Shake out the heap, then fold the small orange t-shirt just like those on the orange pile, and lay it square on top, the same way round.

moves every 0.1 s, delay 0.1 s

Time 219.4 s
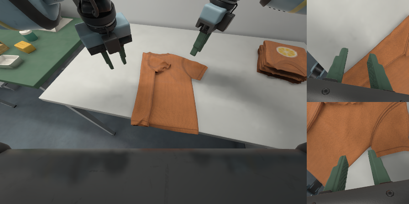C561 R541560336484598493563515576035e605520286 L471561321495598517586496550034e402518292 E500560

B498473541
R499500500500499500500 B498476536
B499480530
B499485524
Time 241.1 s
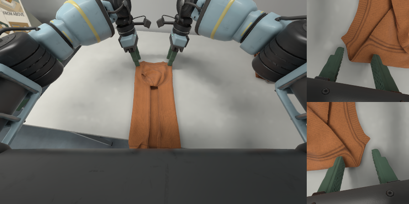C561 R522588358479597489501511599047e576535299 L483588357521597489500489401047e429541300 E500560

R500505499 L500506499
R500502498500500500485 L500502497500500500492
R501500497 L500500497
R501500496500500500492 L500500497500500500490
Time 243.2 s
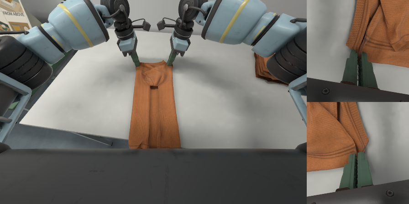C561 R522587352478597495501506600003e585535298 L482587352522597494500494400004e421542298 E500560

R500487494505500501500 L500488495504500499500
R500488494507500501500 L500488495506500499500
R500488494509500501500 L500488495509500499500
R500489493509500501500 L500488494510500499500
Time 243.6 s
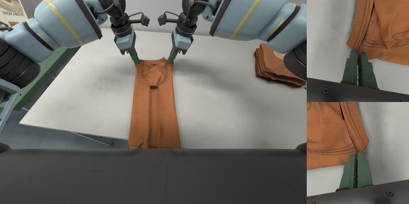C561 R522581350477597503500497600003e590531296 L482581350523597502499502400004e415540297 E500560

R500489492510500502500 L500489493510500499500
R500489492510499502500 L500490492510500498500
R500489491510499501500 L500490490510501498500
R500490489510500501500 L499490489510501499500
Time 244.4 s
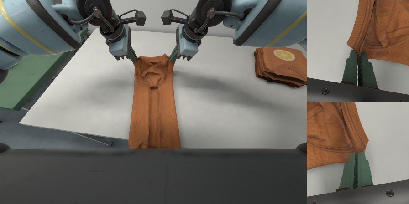C561 R522572342473591532501467594003e605526289 L482572342527591531499532405004e401537291 E500560

R500498497 L500498498
R500500501500500500500
hold
hold
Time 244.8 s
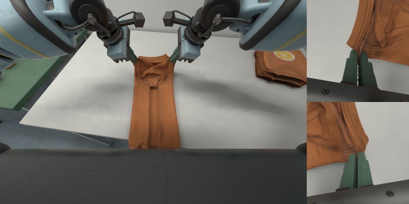C561 R522571340472589536501463593003e607525288 L482571340528589536500537407004e399537290 E500560

B499500500
B492500500
B481500500
R500498497501500500500 B468500500
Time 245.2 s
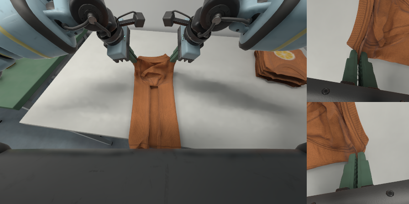C561 R522571340472589535501464593003e607525288 L482571340528589535500537407004e399537290 E500560

B456500500
B448500500
B442500500
B438500499
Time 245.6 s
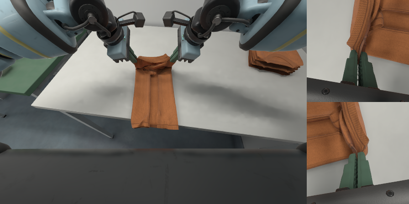C561 R522571340472589536501463593003e607525291 L482571340528589535500537407004e399537293 E500560

B437500499
B439500500
B443500500
B451500500
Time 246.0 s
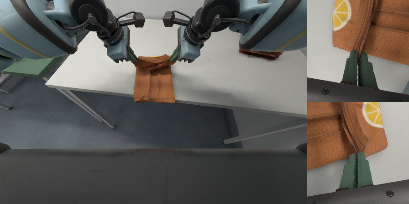C561 R522571340472589536501462593003e607525291 L482571340528589536500537407004e399537294 E500560

B460500499
B471500500
B483500500
hold
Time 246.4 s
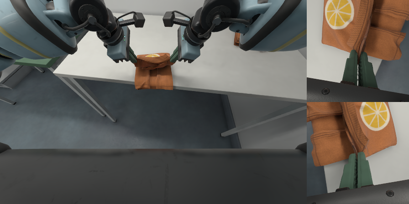C561 R522571340472589536501462593003e607525289 L482571340528589536500537407004e399537292 E500560

hold
hold
hold
hold
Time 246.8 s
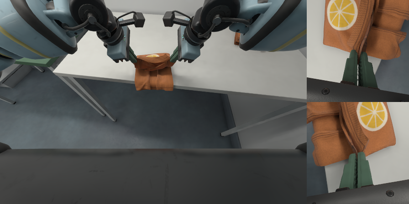C561 R522571340472589536501463593003e607525287 L482571340528589535500537407004e399537290 E500560

hold
hold
hold
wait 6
R500504497505500500500 L500504497505500500500
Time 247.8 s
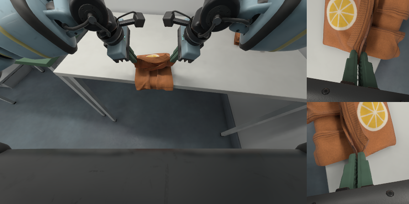C561 R522571340472589536501463593003e607525288 L482571340528589535500537407004e399537290 E500560

R501508493510500501500 L500508493510500499500
R501510491512499501500 L500510491512501499500
R500510492511499501500 L500509492512501499500
R500509493511499501500 L501509493512501499500
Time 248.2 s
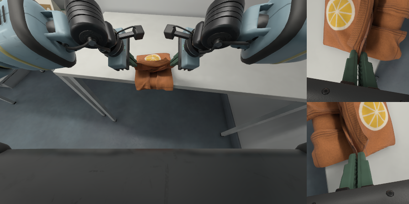C561 R522574337471583548500450587003e610527286 L482574337529583547499550413004e395540288 E500560

R500508493512499500500 L500510494512500499500
R500509492512499500500 L500509494512500499500
R500509493511500501500 L500509493511500499500
R501508494509500501500 L500508494510501499500
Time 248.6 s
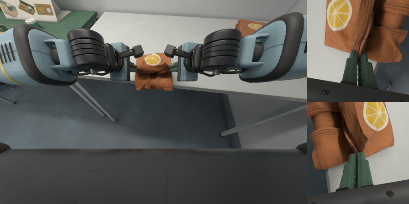C561 R522578334470573561500436577003e613531284 L482578334531573561500564423004e392544286 E500560

R501509493508499501500 L500508494508501499500
R500509493507499501500 L500509494507501499500
R500508493507499501500e502508498 L500508494507501500500
R500508493507499500500 L500508494507501500500
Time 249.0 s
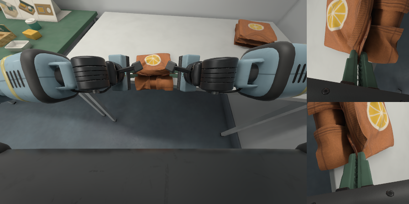C561 R522582331468565569500427569003e615537283 L483582331533565569500573431004e389549283 E500560

R500508494507499500500 L500508494507501499500
R500508494507499501500 L500508495507501499500
R500507495506500501500 L499507495507500499500
R500504496504500501500 L499505497
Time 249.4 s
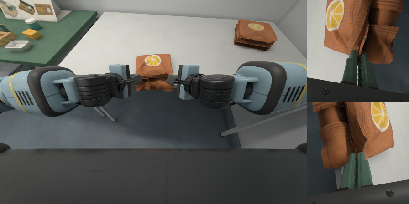C561 R522585328466557575500421561003e616541282 L483585328534557575500579439004e388554281 E500560

L500502499501500500500
hold
hold
hold
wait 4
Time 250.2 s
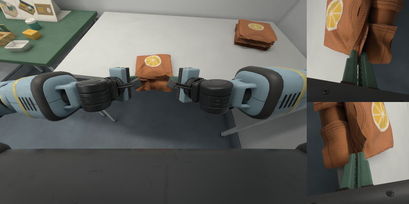C561 R522585327466555576501419559003e617543282 L483586328534555576500581441004e388556280 E500560

hold
B492500500
B481500500
B476500500
B482500500
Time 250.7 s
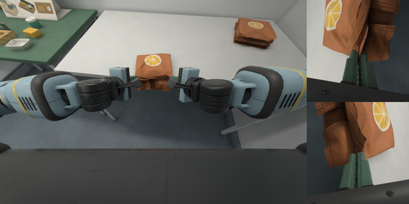C561 R522586327466555576501419559003e617543283 L483586328534556576500581441004e388556281 E500560

hold
hold
hold
hold
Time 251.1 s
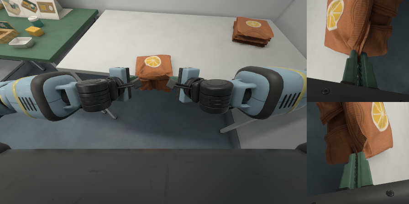C561 R522586327466555576501419559003e617543281 L483586328534556576500581441004e388556280 E500560

hold
hold
hold
hold
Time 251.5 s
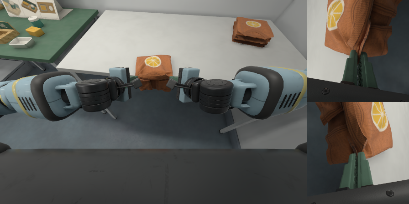C561 R522586327466555576501419559003e617543282 L483586328534556576500581441004e388556280 E500560

hold
hold
hold
hold
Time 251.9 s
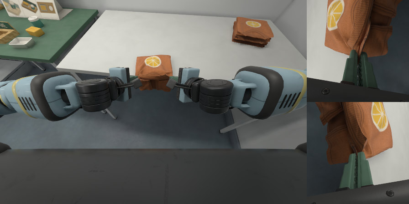C561 R522585327466555576501419559003e617543282 L483586328534556576500581441004e388556280 E500560

hold
hold
hold
hold
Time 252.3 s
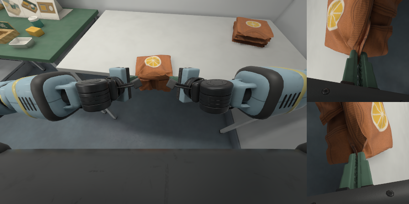C561 R522585327466555576501419559003e617543282 L483586328534556576500581441004e388556280 E500560

hold
hold
R500499501 L500499501
R500495504 L500495503
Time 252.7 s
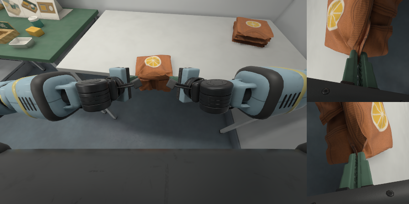C561 R522585327466555576501419559003e617543282 L483586328534556576500581441004e388556280 E500560

R500490508499500500500 L500490507499500500500
R500485513 L500485512
R500480517499500500500 L500481516499500500500
R500479518498500500500 L500478518498500500500
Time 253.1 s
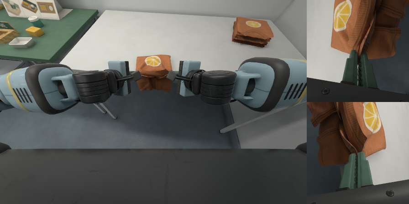C561 R522581331466556575501420560003e617540282 L483581332534556575500580440004e388553281 E500560

R500478518498499500500 L500478518
R500479519498499499500e496482502 L500478518498500500500
R500479519498500500500e496481502 L500479518e503483505
R500479518498500500500 L500478518498500500500
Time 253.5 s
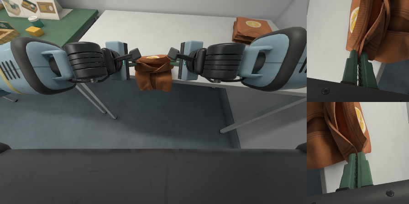C561 R522571340466559573500422563003e616533283 L483571340534559573500578437004e389547283 E500560

R500478518498500500500 L501478518498500500500
R500479518 L501479518498500500500
R500479519498500500500 L500480519498500500500
R500480520498500500500 L500479519498500499500
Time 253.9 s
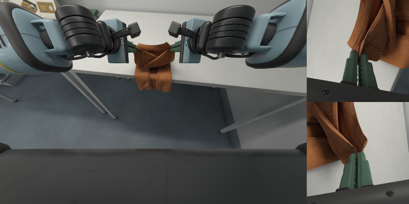C561 R522562348466561571500424565003e614527283 L483562348534561571500576435004e392540286 E500560

R500480520498500500500 L500480520498500499500
R500482520497500500500 L500482520497500500500
R500481521496500500500 L500482521496500500500
R500482521495500500500 L500482521495500500500
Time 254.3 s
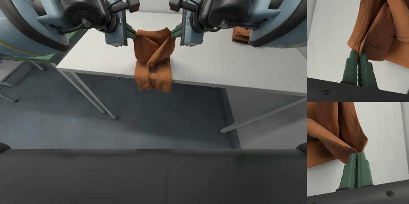C561 R522554357466564568500427568003e611522285 L483554357534564568500573432004e396536288 E500560

R500483522494500500500e485487506 L500482521494500500500e513484506
R500483522494500500500 L500483522494500500500
R500484522495500500500 L500484523495500500500
R500487524495501500500 L501487523495500500500
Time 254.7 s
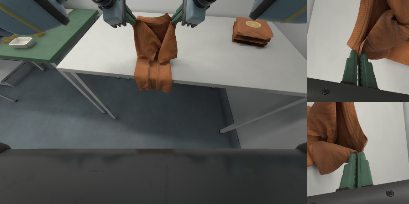C561 R522546366466570562500434575003e604518288 L483547366534570562500566425004e402530292 E500560

R500489525495501500500 L500489523495500500500
R500491524496500500500 L500491524495500500500
R500493525497500500500 L500492525496500500500
R500494526497500500500 L501494526497500500500
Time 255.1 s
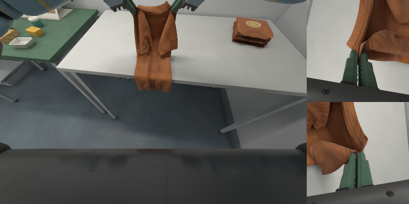C561 R522542377466574557500439579003e595516292 L483542377535575557500561420004e411526295 E500560

R500495527497500500500 L500495526498500500500
R500496525497500500500 L500496524498500500500
R500497521 L500497521498499500500
R501498516499501500500 L500498516
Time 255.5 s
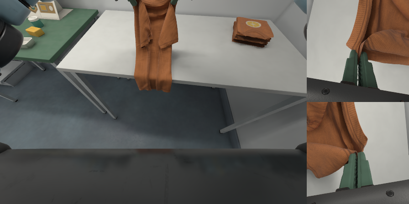C561 R522540388465577553500443582003e583517296 L483540388535577553499557418004e423523298 E500560

R501499511499501500500 L500499511499500500500
R500500506
hold
hold
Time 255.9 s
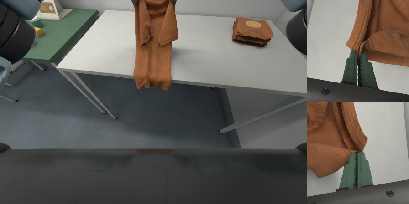C561 R522540392466578553500444583003e575517297 L483539392535578552499556417004e431521299 E500560

hold
hold
hold
hold
